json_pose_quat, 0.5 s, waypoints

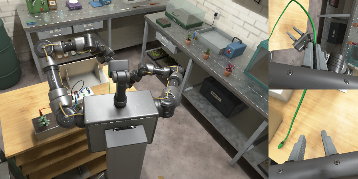R 544 -93 114, 32 48 -82, 84 -55 0, 36. L 527 -29 393, 35 -52 -78, 14 -80 59, 4. Base. Camera -623 134 1257, 69 -20 -69, -21 -97 7
{"right": {"position": [0.544, -0.093, 0.114], "rotation": [0.143, -0.838, -0.453, -0.267], "gripper": 0.036}, "left": {"position": [0.527, -0.029, 0.393], "rotation": [0.295, 0.937, 0.119, 0.148], "gripper": 0.004}, "base": [0.000, 0.000, 0.000]}

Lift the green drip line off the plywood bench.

{"right": {"position": [0.545, -0.093, 0.114], "rotation": [0.143, -0.838, -0.454, -0.266]}, "left": {"position": [0.535, -0.025, 0.495], "rotation": [0.380, 0.902, 0.141, 0.150], "gripper": 0.000}}
